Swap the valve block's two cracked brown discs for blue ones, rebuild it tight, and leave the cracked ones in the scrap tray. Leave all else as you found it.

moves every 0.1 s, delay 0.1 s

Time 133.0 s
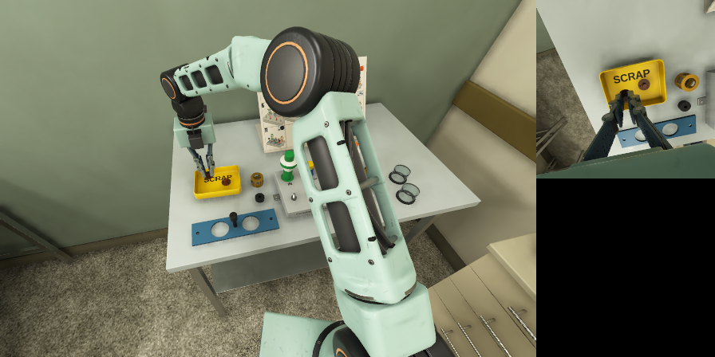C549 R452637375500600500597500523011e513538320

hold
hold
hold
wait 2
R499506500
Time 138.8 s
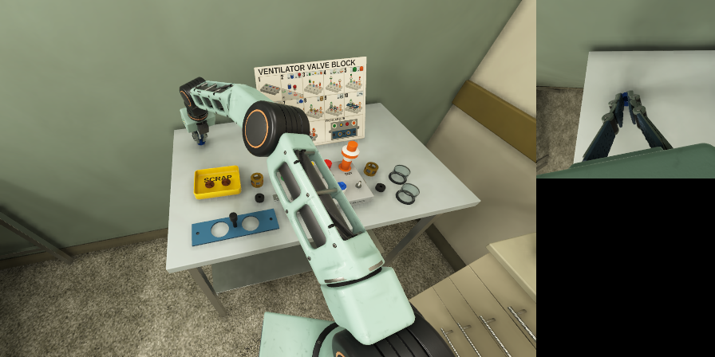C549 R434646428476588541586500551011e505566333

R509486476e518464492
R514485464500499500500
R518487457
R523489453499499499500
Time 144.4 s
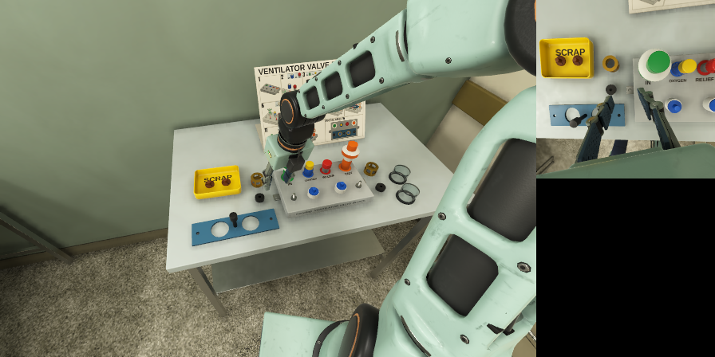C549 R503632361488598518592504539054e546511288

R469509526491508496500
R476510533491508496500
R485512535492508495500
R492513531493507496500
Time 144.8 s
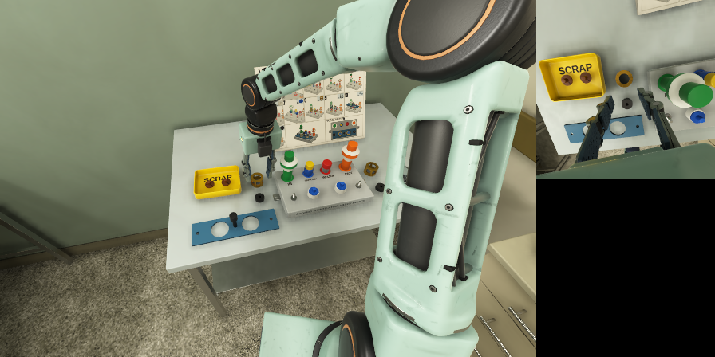C549 R492636373497600505596502528054e539522309

R496513519496505497500
R499511508498503498500
R499505501
hold
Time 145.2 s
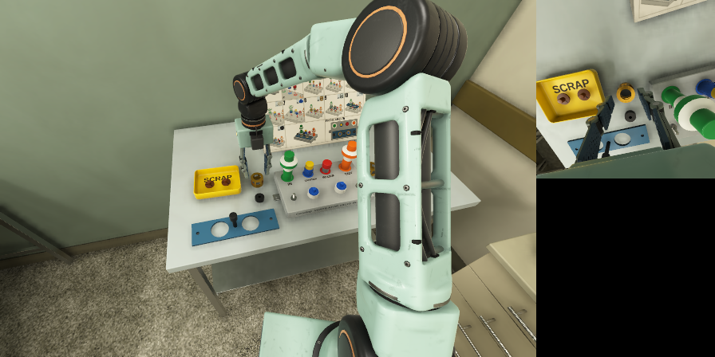C549 R491641378500600499597500523054e536529316

R500499500
hold
hold
R500507500
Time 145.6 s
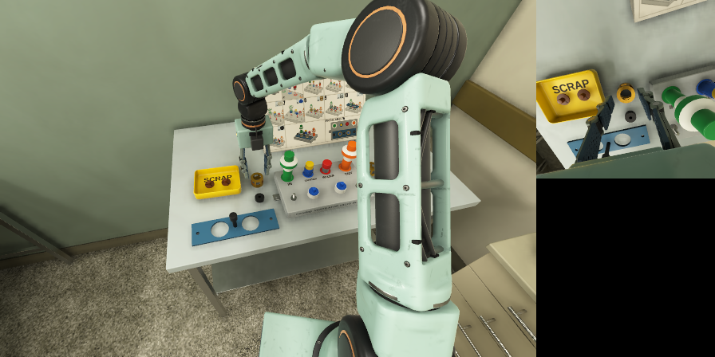C549 R491640379500600500597500523054e536529316

R500514500
R500520500
R501520500
R500514500
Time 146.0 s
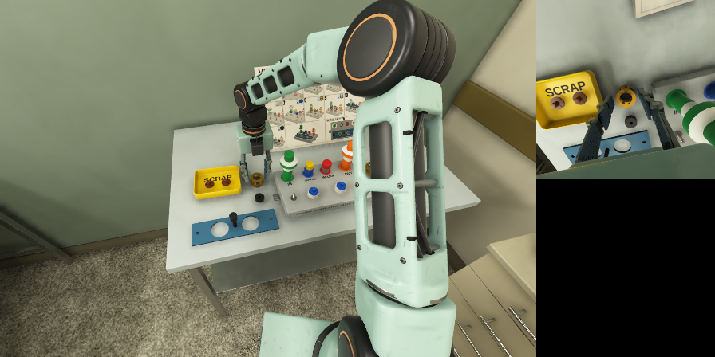C549 R491648379500600500597500523054e535531319

R500506500
hold
hold
R500500500500501500476
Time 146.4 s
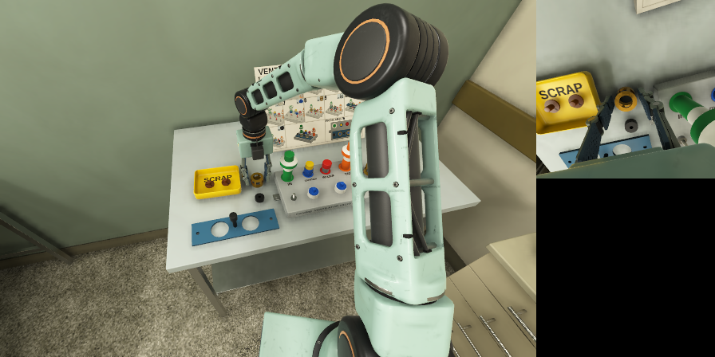C549 R491649379500600500597500523054e535532319

hold
hold
hold
hold
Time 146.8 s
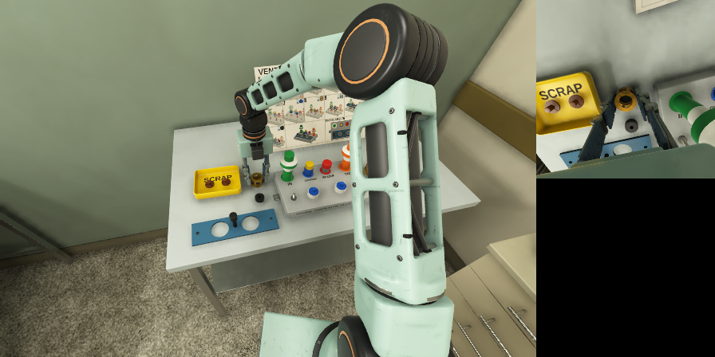C549 R491649379500600500598500522041e535532319

hold
R500499500
R500496500
R501491499501500501500
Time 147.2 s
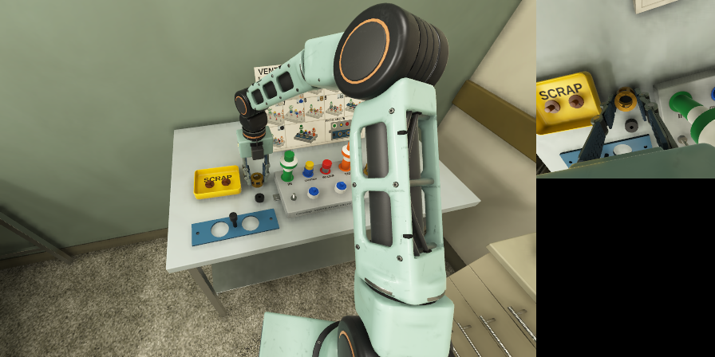C549 R491648379500600500598500522041e535532319

R503483492503500501500
R507477482504500501500
R513474471504500501500e513470465
R521476465504500500500
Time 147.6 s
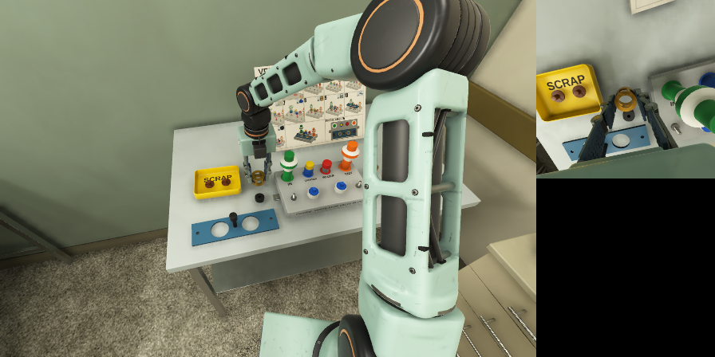C549 R494640372499600506598500522041e539522308

R528479463504499501500
R531482466503499501500
R537484474502500500500
R541487481503500500500
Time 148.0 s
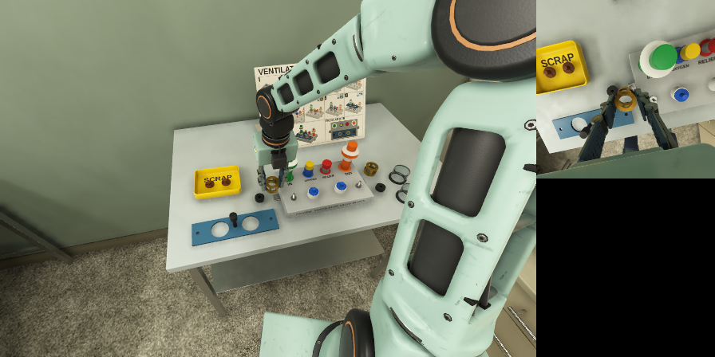C549 R508632358497599512597500522041e543510287

R544491489503500501500
R547494496504500501500
R546499503504500501500
R540504506504500500500
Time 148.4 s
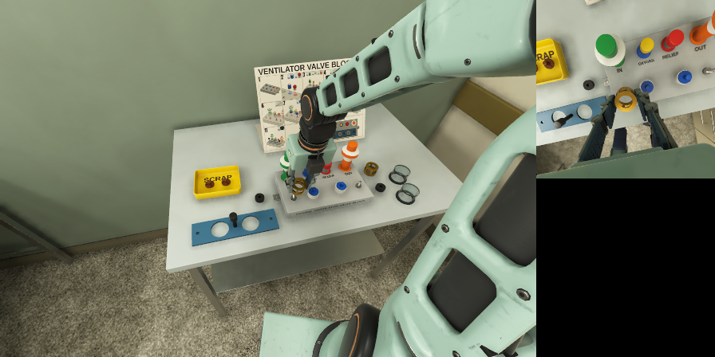C549 R527629355495598518597501522041e545506275

R528510507504500500500
R516513505504500500500
R507510502
R502506500
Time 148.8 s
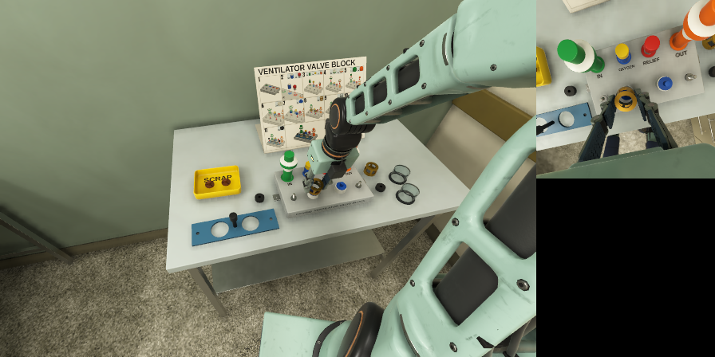C549 R536634357495597523597500523041e548507277

hold
hold
hold
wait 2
R499504501
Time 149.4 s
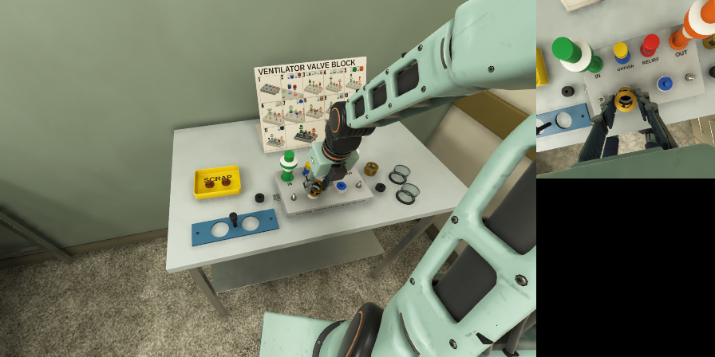C549 R536635357495597523597500523041e548507277

R499508501500500501500
R499506503498500500500
R500502505496501499500
R499501505492501498500
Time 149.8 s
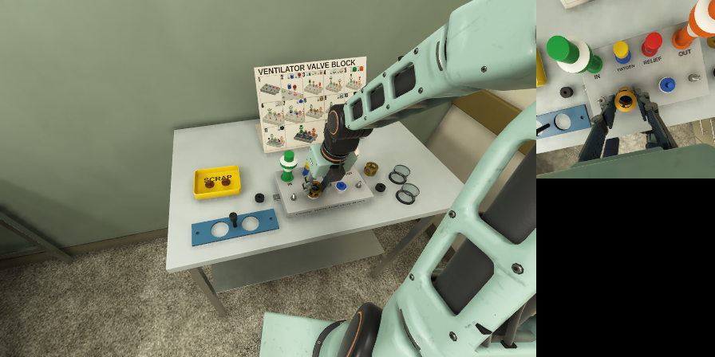C549 R535637359496598518598500522041e550509282

R499502505488500498500
R499503505487500497500
R499504504489500498500
R499504502495500499500
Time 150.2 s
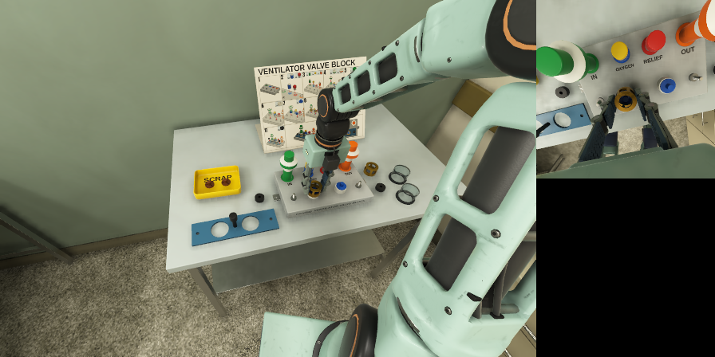C549 R535638360500600501598500522041e552514293

R500504500499500500500
hold
hold
R500500500
hold
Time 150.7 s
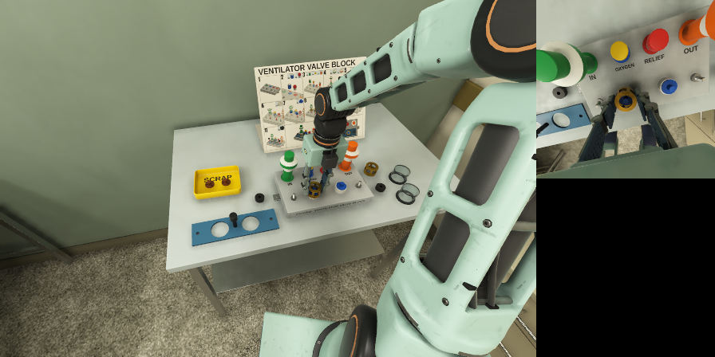C549 R535639360500600500598500522041e552514294

hold
R500502500
R500504500
R500504500
R500503500
hold
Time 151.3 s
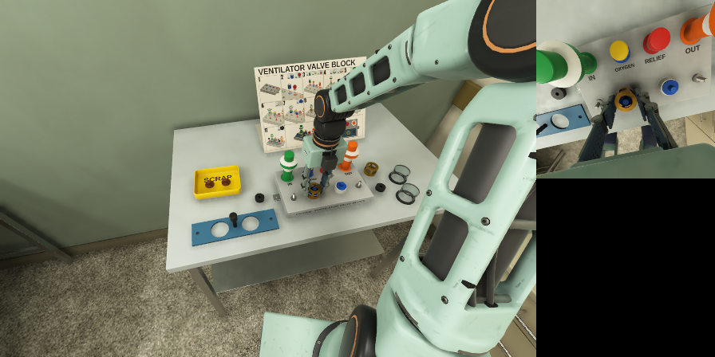C549 R535641360500600500598500522041e552515295

R500501500500500500513
hold
hold
hold
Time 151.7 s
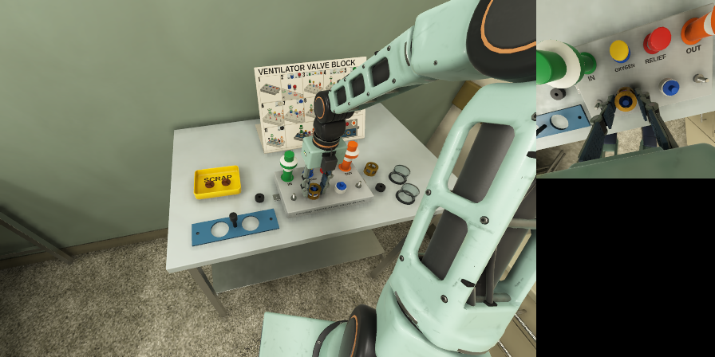C549 R535641360500600500598500522054e552515295

hold
hold
R500488499
R502477499
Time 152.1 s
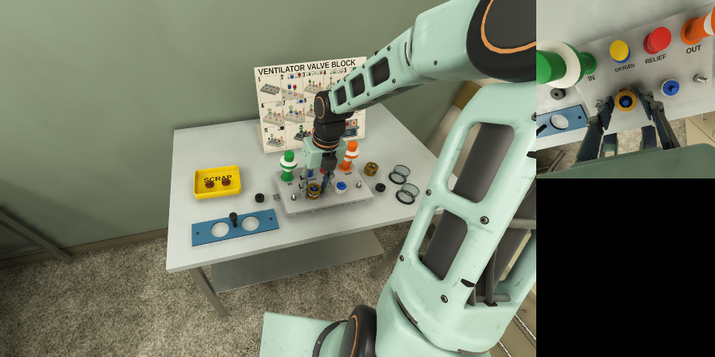C549 R535639360500600500598500522054e552514293

R512477499
R524484498
R538490499
R548494501
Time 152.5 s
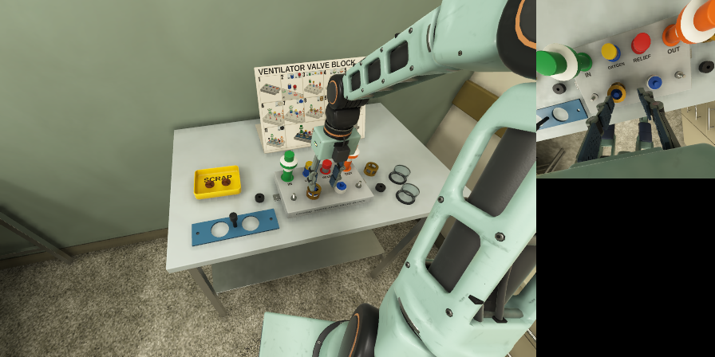C549 R545631360500600500598500522054e553512288

R553498506e521505501
R551501511
R549502518
R546503524
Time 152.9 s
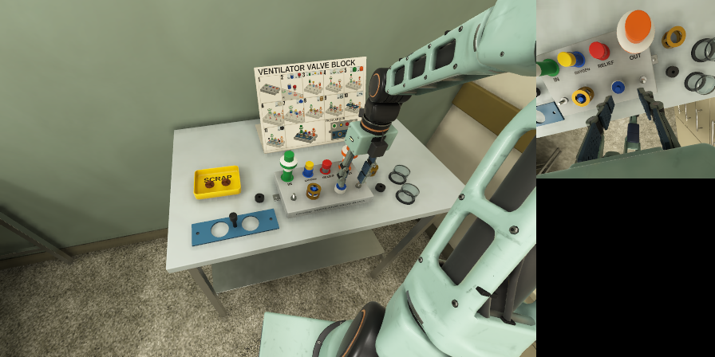C549 R569631366499600500598501522054e563515290

R543505530
R538507535
R534509539
R528510540
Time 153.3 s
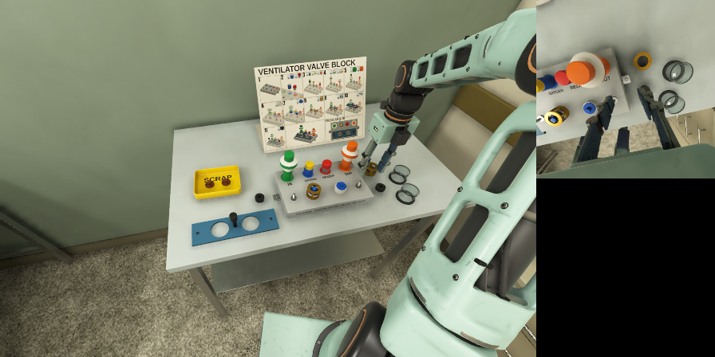C549 R584634379499600500598501522054e572525301

R521512536
R515513530
R507512518
R503511508
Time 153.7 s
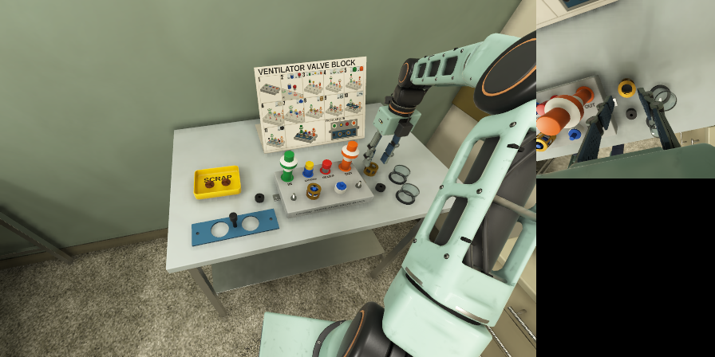C549 R590639391499600499598501522054e576536312

R500506502
hold
hold
hold
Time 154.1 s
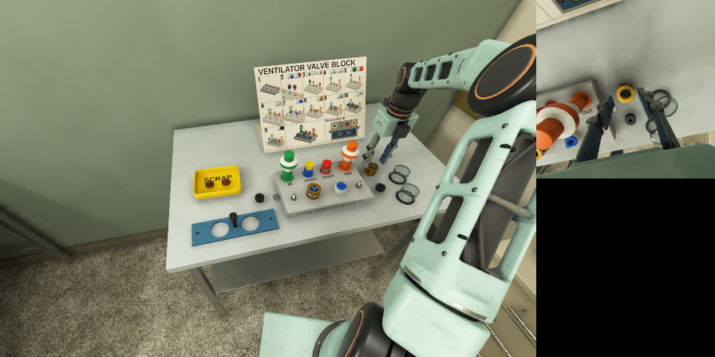C549 R591641392500600500598500522054e576537312

hold
R500507500
R499514500
R499519500
R500518500
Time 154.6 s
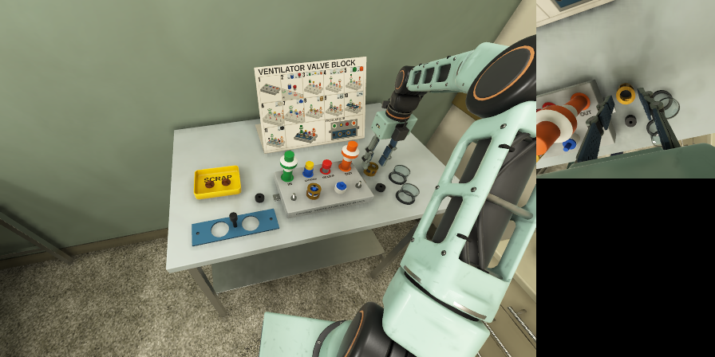C549 R590645392500600500598500522054e577539314

R500513500
R500506500
hold
hold
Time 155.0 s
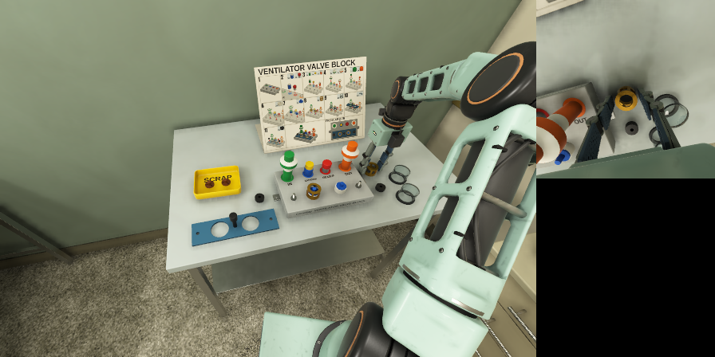C549 R590649392500600500598500522054e577540315

R500500500500500500476
hold
hold
hold
hold
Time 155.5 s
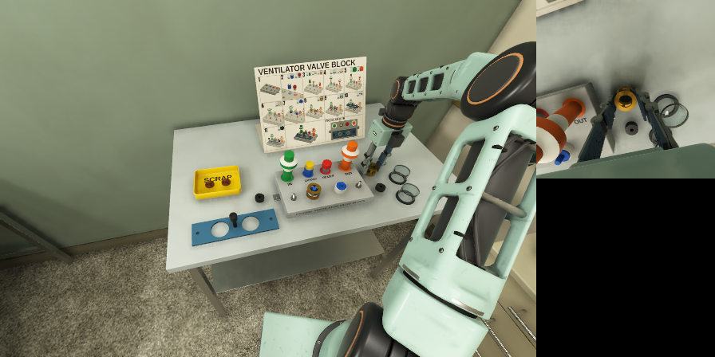C549 R590649392500600500598500522041e577540315

hold
R500498500
R500494500
R499486497502500501500
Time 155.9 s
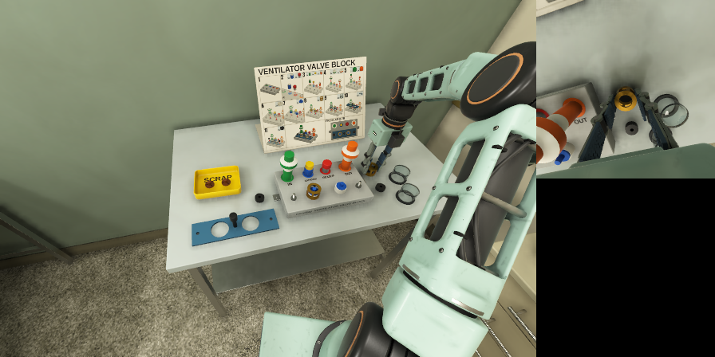C549 R590649392500600500598500522041e577540314

R497475491504500501500e501480479
R492468481505500501500
R486468471505500501500
R478473465504500501500
